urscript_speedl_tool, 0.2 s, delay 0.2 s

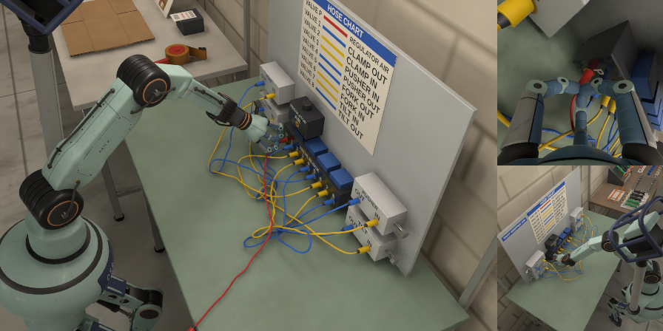R 95 1064 1214, 72 68 15, 51 -37 -78, 1, tips 0 -8 133, 5 4 130, -9 7 134. Base. Camera 1105, 0 70 72, 100 0 0

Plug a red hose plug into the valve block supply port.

speedl(in_tool([-0.012, -0.004, -0.015, 0.00, 0.00, 0.00]), a=5)
rq_move(248)
set_thumb([0.000, -0.067, 0.020])
set_index([0.056, 0.030, 0.026])
set_middle([-0.071, 0.036, 0.032])
set_base([0.002, 0.001, 0.00])
